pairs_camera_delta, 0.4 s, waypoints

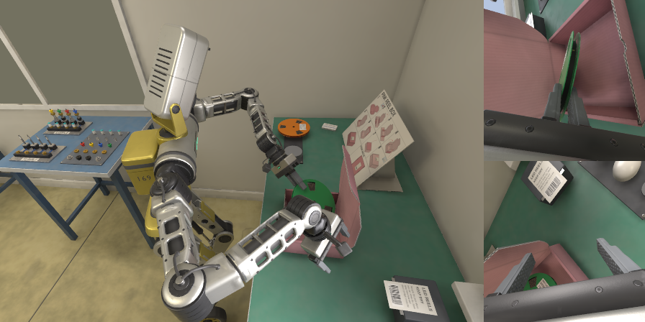R 252 242 696, 55 62 57, -58 77 -28, 100. L 219 96 952, 61 79 -10, -33 36 87, 11. Base. Camera 858, -8 -76 -64

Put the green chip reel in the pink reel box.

R: position x=+0 y=+0 z=+0 | L: position x=+13 y=+48 z=+17 rotation rx=-0.7 ry=+3.6 rz=+2.5 grip=-3
